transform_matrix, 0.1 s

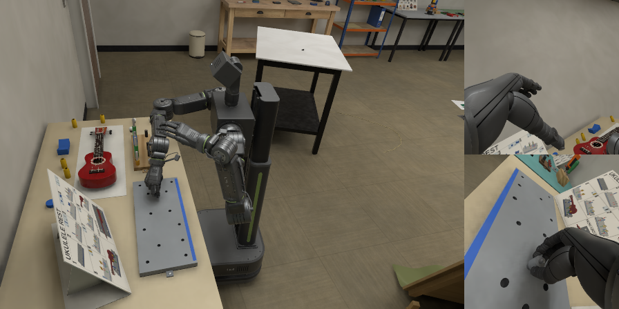R 385 280 872, 0 1 -100, 26 96 1, 12, tips 13 26 104, 21 51 106, 5 50 105, -9 36 47, -18 35 43. L 312 382 1233, 56 -64 -53, -66 4 -75, 81, tips 13 10 103, 18 -89 104, 3 -90 105, -11 -90 102, -24 -88 86. Base. Camera 307 1341 1844, -17 -79 -58, -99 14 9
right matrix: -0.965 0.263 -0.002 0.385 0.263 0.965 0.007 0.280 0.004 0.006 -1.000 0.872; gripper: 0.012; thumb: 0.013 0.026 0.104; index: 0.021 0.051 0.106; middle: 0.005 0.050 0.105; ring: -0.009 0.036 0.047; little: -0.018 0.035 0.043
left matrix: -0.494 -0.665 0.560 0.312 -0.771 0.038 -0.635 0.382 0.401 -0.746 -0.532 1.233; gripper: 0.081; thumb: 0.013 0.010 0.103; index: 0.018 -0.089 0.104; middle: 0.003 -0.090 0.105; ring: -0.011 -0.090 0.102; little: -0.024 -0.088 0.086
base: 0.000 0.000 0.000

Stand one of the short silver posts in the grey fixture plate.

right matrix: -0.965 0.263 -0.002 0.385 0.263 0.965 0.007 0.280 0.004 0.006 -1.000 0.864; gripper: 0.000; thumb: 0.018 0.047 0.097; index: 0.017 0.038 0.101; middle: 0.005 0.043 0.102; little: -0.018 0.034 0.043
left matrix: -0.494 -0.666 0.559 0.312 -0.771 0.039 -0.635 0.382 0.401 -0.745 -0.533 1.233
